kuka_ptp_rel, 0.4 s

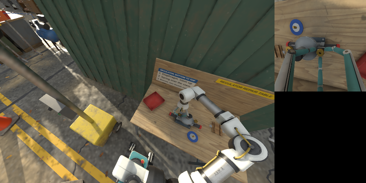R joints 124 35 -121 86 -74 89 166, 579 -202 119, -1 -22 -98, 53 82 -19, 38, tips 0 -25 200, 22 12 199, -22 13 200. Torso joints 290. Base. Camera 119 23 944, 52 25 -82, 42 -91 -1

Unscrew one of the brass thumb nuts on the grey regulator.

PTP_REL {A1 -0.14, A2 0.57, A3 0.32, A4 0.29, A5 -0.10, A6 -0.24, A7 -2.11}
GRIP(25.7)
SET_thumb({thumb_x 0.0, thumb_y 6.5, thumb_z 0.0})
SET_index({index_x -4.3, index_y -1.7, index_z 0.8})
SET_middle({middle_x 5.3, middle_y -3.1, middle_z -0.1})
